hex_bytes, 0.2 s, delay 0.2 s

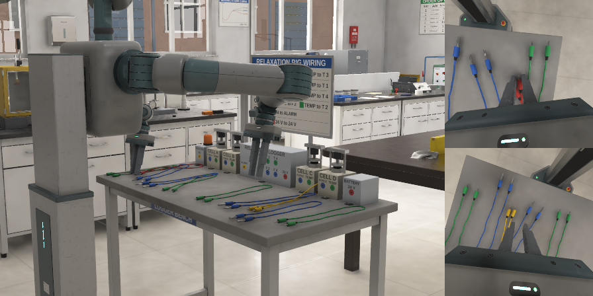R 111 422 1988, -18 97 -19, -74 0 67, 22. L -380 525 2509, -16 97 -20, -80 0 61, 16. Base. Camera 542, 0 17 99, 100 1 0

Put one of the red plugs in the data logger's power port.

800800800800800800D327B680B7EB800800800DEF800800800
